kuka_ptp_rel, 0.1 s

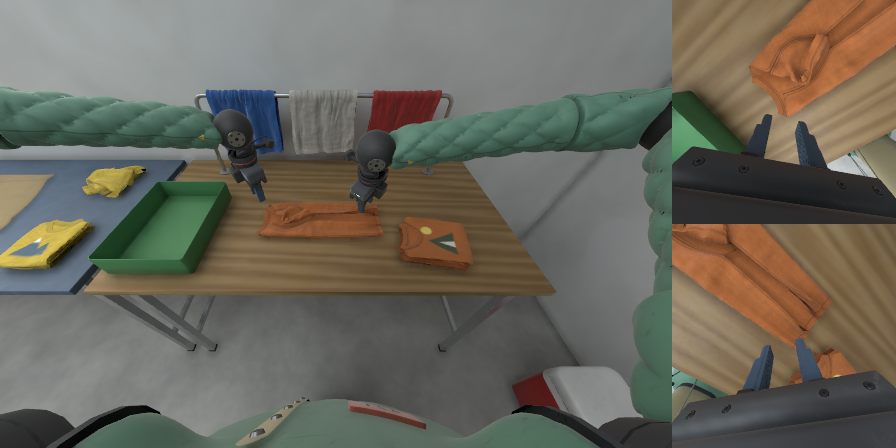R joints 101 41 -106 126 -105 77 36, 654 -88 156, 27 -1 -96, 76 -62 22, 32. L joints 111 53 -117 120 -90 72 14, 687 242 166, 10 0 -99, -77 -63 -8, 34. Torso joints 644. Base. Head 0 46. Camera 144 2 604, 69 0 -73, 0 -100 0

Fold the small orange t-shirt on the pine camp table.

R: PTP_REL {A1 0.19, A2 -0.01, A3 -0.11, A4 -0.02, A5 0.40, A6 -0.26, A7 0.10}
L: PTP_REL {A1 0.05, A2 -0.02, A3 0.03, A4 -0.22, A5 0.34, A6 0.19, A7 0.12}
